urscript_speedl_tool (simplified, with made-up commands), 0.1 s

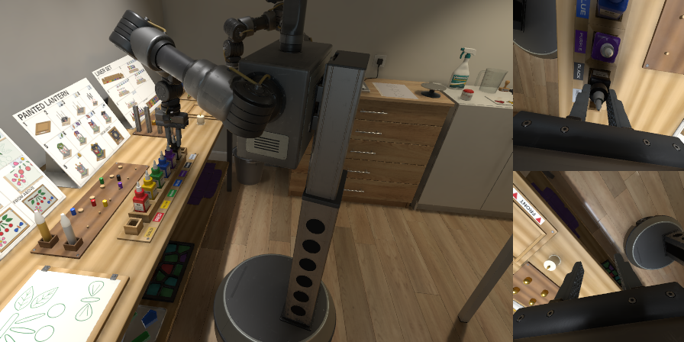R -88 494 1443, 0 100 0, 86 0 -51, 50. L -291 569 1072, -1 100 0, -98 -1 18, 27. Base. Camera 668, 3 54 84, 100 -5 0

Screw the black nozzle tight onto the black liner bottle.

right: speedl(in_tool([0.000, 0.000, 0.000, 0.00, 0.00, 0.00]), a=5)
right: rq_move(138)
left: speedl(in_tool([0.005, -0.008, 0.001, 0.01, 0.00, 2.10]), a=5)
left: rq_move(220)
set_base([0.000, 0.000, 0.00])
